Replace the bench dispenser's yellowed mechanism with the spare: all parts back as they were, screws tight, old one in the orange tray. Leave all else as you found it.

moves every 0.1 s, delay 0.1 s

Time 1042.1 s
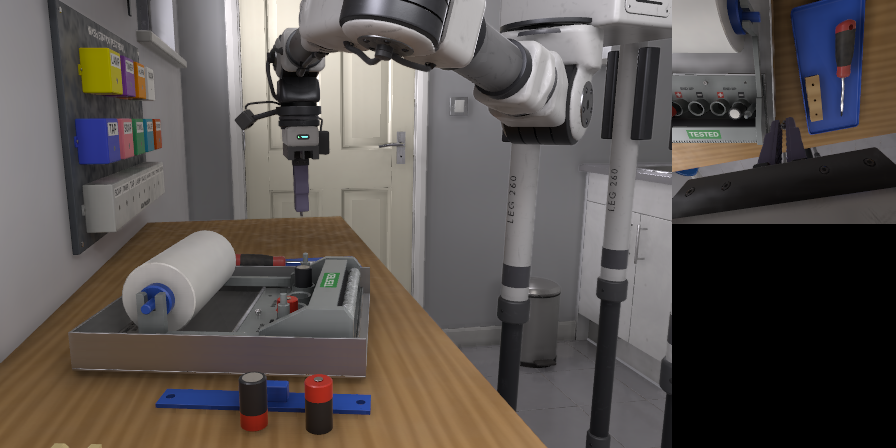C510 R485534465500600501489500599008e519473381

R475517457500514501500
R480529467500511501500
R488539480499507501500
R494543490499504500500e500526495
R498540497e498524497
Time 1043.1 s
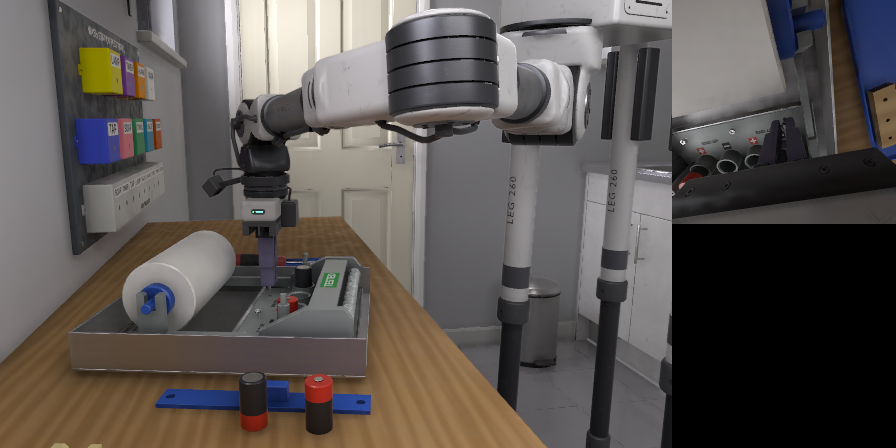C510 R476558450500600500507500600008e525489374

R500501500
R499503500
R499506501
R500507501
R500506500
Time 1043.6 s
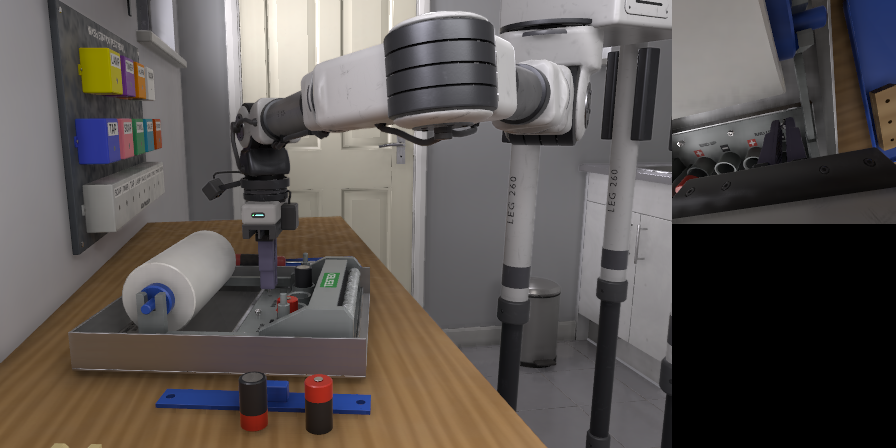C510 R476560450500600500507500600008e524490375

R500505500
R500504500
R500503501
hold
hold
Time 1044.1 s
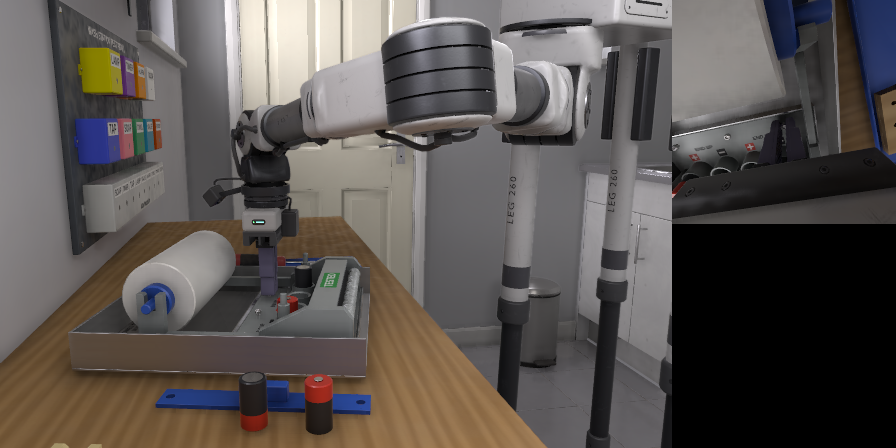C510 R476562450500600500507500600008e524490375

hold
R500501500
R500502500
R500502500
hold
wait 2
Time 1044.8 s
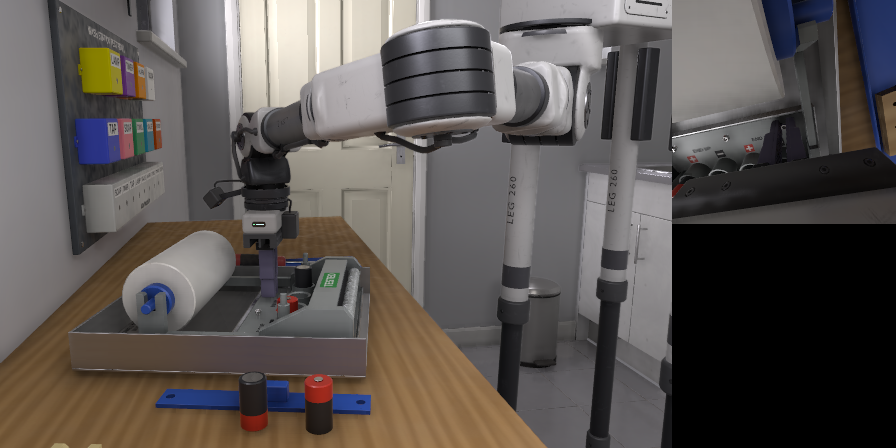C510 R476562450500600500507500600008e524491375

R500500500500500500511
hold
hold
hold
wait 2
R500495500
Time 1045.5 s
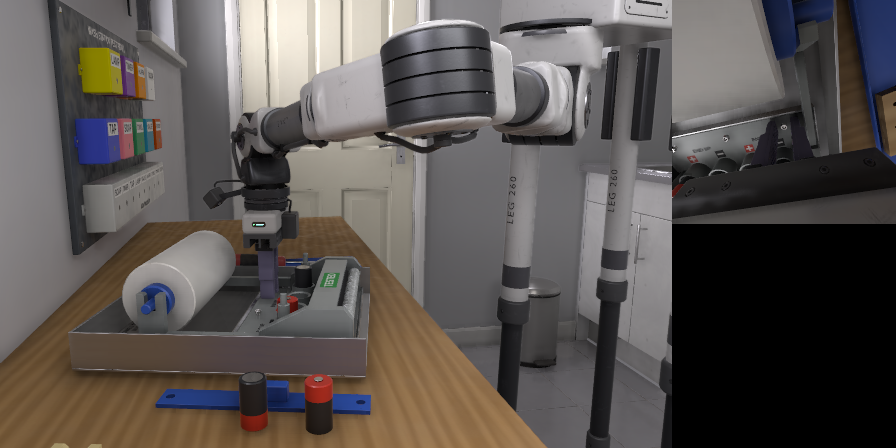C510 R476562450500600500507500600019e524491375

R500487500
R500479500
R500473500
R500473499
R499475499
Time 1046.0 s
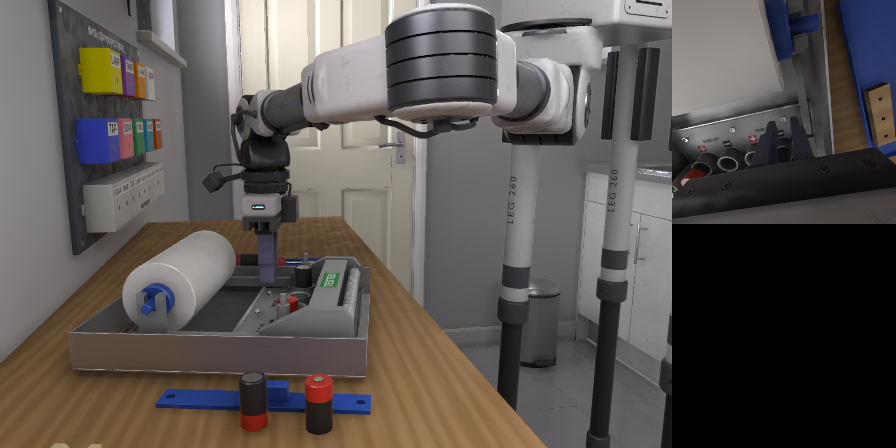C510 R476553450500600500507500600019e525485374

R499482500
hold
hold
hold
R500500500
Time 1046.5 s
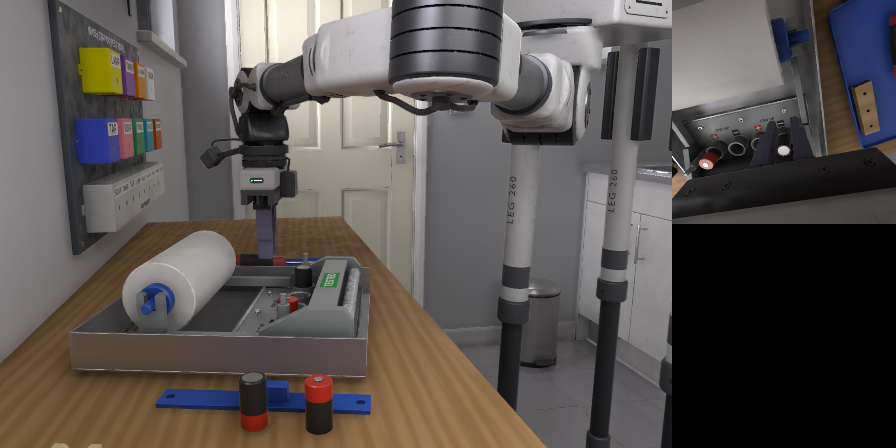C510 R476547450500600500507500600019e525483375

R500494500500500500522
R500484500
R498472505500499499500
R496464514500498497500
R492468527500497494500
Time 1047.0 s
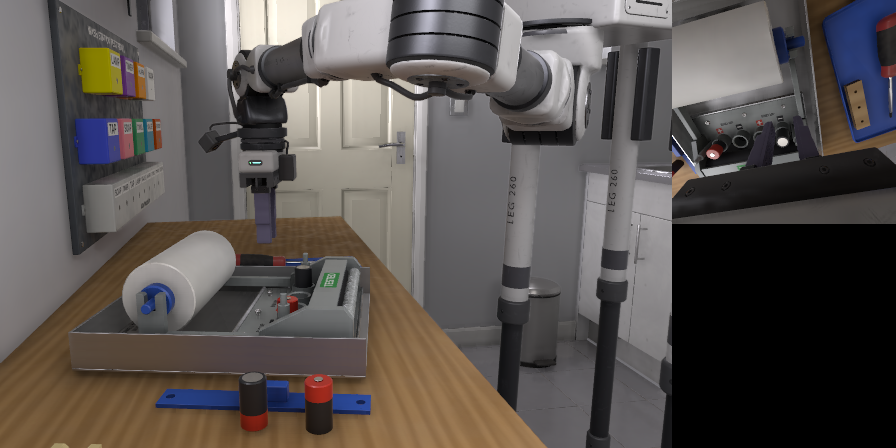C510 R475537452501600500506500600041e524478377

R488482540500496491500
R485494548500495489500
R485499551500494489500
R485499550500494489500
R485499551500494489500e464510549
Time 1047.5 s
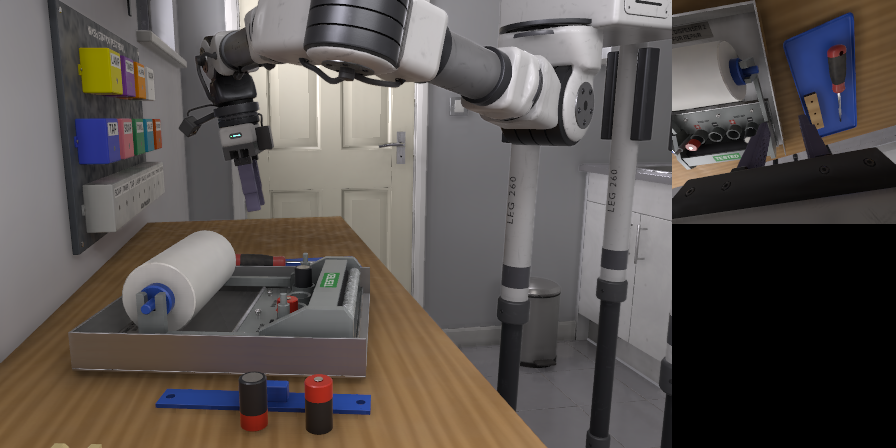C510 R468532475519598502497499600041e504476397

R485502550500494489500e468512550
R486507550500494489500
R487516543500495491500
R490527532500496494500
R494533519501498497500
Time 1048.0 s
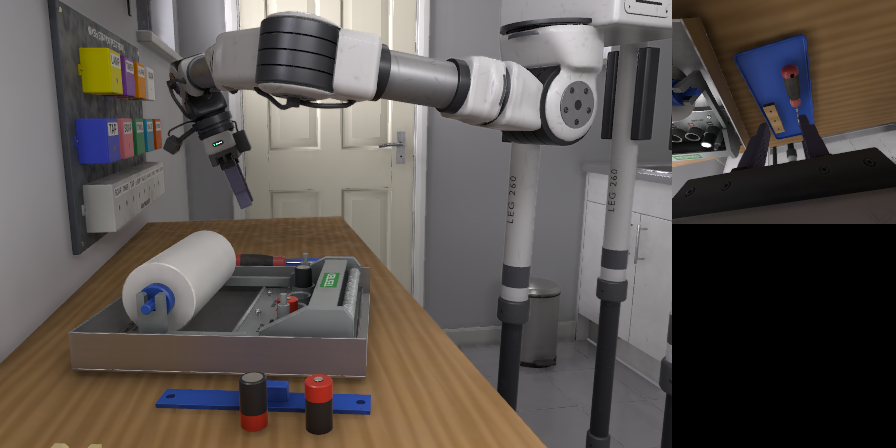C510 R461538498536593504487501599041e490483421

R498531508501499499500
R499523502
hold
R500503500
R500500500500500500500
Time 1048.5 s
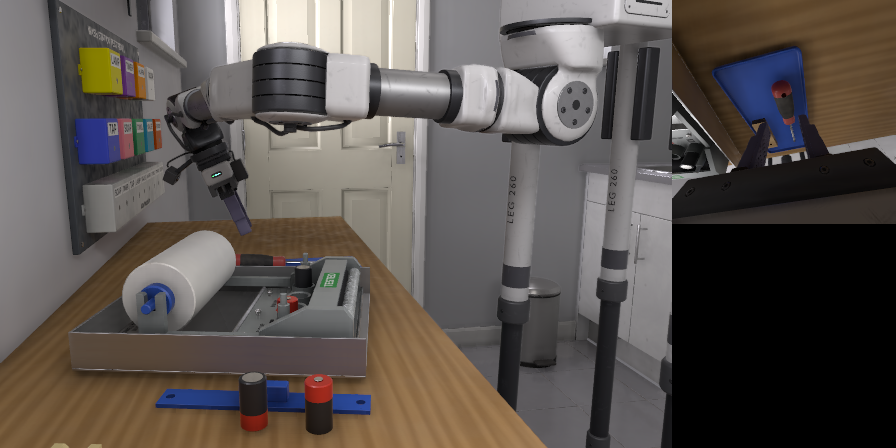C510 R460548500537593505486500599041e489488423

hold
hold
R500506502500501500500
R500513503
R501521503500501500500
R500526501
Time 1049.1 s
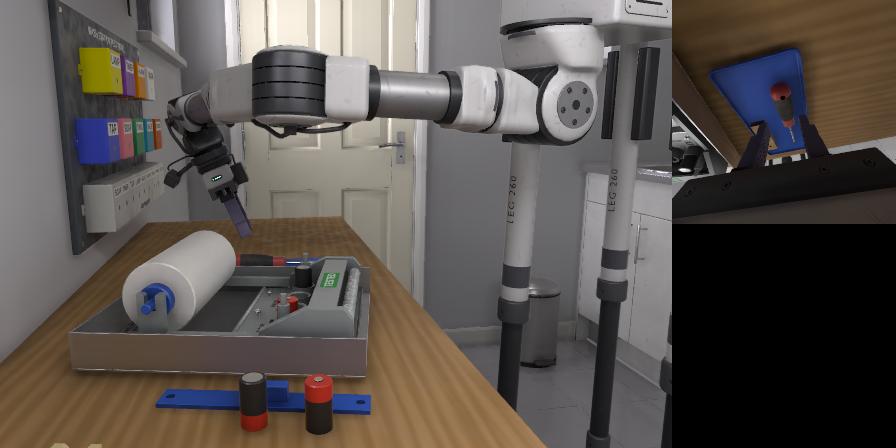C510 R460551501537593505487500599041e489491424

R500527500
R500526500
R500521500
R500516500
R500509500
